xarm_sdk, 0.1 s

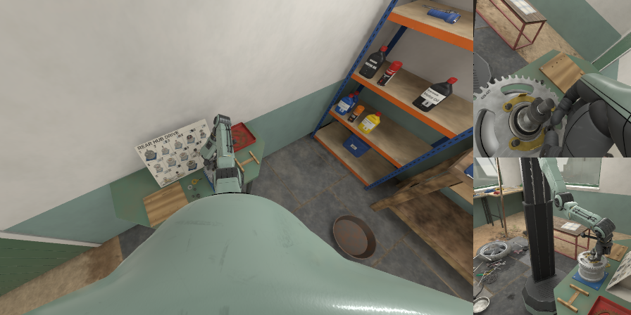R 610 105 147, 6 -7 -100, -61 79 -9, 3, tips 22 40 129, 24 72 130, 8 52 79, -13 50 71. Base. Head -3 58. Camera 100 -4 992, 53 -3 -85, -5 -100 0
arm.set_servo_cartesian([609.9, 104.9, 146.5, -174.7, 0.5, -142.4])
arm.set_gripper_position(21)
arm.move_thumb(22.1, 40.1, 128.7)
arm.move_index(24.0, 71.8, 130.2)
arm.move_middle(7.9, 52.1, 79.4)
arm.move_ring(-13.3, 49.7, 70.6)
base.move(0.0, 0.0, 0.0)
head.move(-3.1, 58.1)

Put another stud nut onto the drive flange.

arm.set_servo_cartesian([607.8, 106.4, 145.0, -175.1, 0.2, -121.7])
arm.set_gripper_position(35)
arm.move_thumb(22.2, 39.7, 128.8)
arm.move_index(23.5, 73.0, 130.2)
arm.move_middle(7.9, 52.3, 86.3)
arm.move_ring(-13.3, 48.8, 77.0)
